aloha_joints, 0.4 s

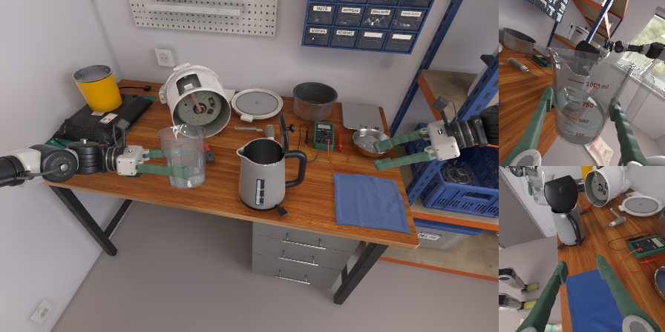R joints 115 28 -128 45 -2 61 -106, 771 -229 972, 9 79 -61, 99 -12 0, 60. L joints 84 56 -88 73 -1 54 -100, 654 290 955, 30 -94 -16, -87 -34 35, 115. Torso joints 463. Camera 195 17 1457, 68 14 -72, 20 -98 0
[1.472, 0.983, -1.529, 1.267, -0.021, 0.942, -1.739, 0.93, 2.015, 0.494, -2.236, 0.780, -0.033, 1.073, -1.850, 0.49, 0.463]

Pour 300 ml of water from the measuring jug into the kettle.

[1.614, 0.847, -1.613, 1.258, -0.213, 1.036, -1.648, 0.85, 2.015, 0.495, -2.236, 0.782, -0.033, 1.072, -1.851, 0.49, 0.463]
